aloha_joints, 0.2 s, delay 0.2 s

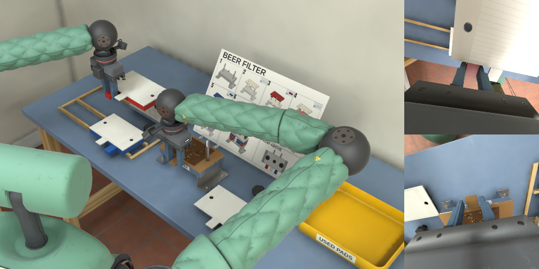R joints 108 37 -101 119 -78 83 -75, 637 -57 82, 0 0 -100, 42 91 -1, 36. L joints 111 45 -95 104 106 -96 34, 753 201 199, 0 0 -100, -42 -91 0, 25. Torso joints 464. Camera -460 -528 1145, 73 26 -63, 32 -95 -1
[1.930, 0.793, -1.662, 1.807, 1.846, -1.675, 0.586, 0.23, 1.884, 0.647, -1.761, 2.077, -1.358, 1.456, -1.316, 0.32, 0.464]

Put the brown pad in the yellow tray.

[1.930, 0.795, -1.660, 1.808, 1.846, -1.671, 0.586, 0.12, 1.886, 0.649, -1.759, 2.078, -1.356, 1.458, -1.317, 0.12, 0.465]
